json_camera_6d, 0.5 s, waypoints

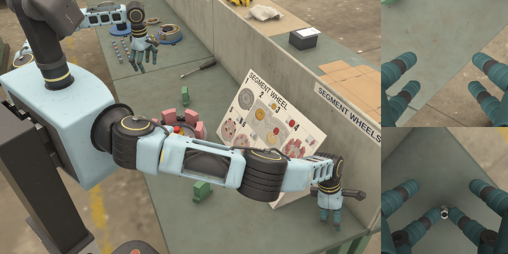R 435 276 999, 30 79 54, -40 62 -68, 52, tips 19 -34 131, 19 34 131, -19 11 131, -19 -11 131. L -187 -256 1346, 7 75 65, -52 59 -62, 58, tips 19 37 131, 19 -37 131, -19 -37 131, -19 37 131. Base. Camera 919, -7 -75 -65
{"right": {"position": [0.435, 0.276, 0.999], "rotation": [0.865, 0.013, -0.502, -0.402, 0.617, -0.676], "gripper": 0.052, "thumb": [0.019, -0.034, 0.131], "index": [0.019, 0.034, 0.131], "middle": [-0.019, 0.011, 0.131], "ring": [-0.019, -0.011, 0.131]}, "left": {"position": [-0.187, -0.256, 1.346], "rotation": [0.850, 0.298, -0.434, -0.522, 0.586, -0.619], "gripper": 0.058, "thumb": [0.019, 0.037, 0.131], "index": [0.019, -0.037, 0.131], "middle": [-0.019, -0.037, 0.131], "ring": [-0.019, 0.037, 0.131]}, "base": [0.000, 0.000, 0.000]}

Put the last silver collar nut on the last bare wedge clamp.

{"right": {"position": [0.299, 0.256, 0.966], "rotation": [0.947, -0.241, -0.214, -0.004, 0.654, -0.756], "gripper": 0.052, "thumb": [0.019, -0.034, 0.131], "index": [0.019, 0.034, 0.131], "middle": [-0.019, 0.006, 0.129], "ring": [-0.019, -0.006, 0.129]}, "left": {"position": [-0.187, -0.256, 1.345], "rotation": [0.850, 0.298, -0.434, -0.522, 0.587, -0.619], "gripper": 0.058, "thumb": [0.019, 0.037, 0.131], "index": [0.019, -0.037, 0.131], "middle": [-0.019, -0.038, 0.131], "ring": [-0.019, 0.037, 0.130]}, "base": [0.000, 0.000, 0.000]}
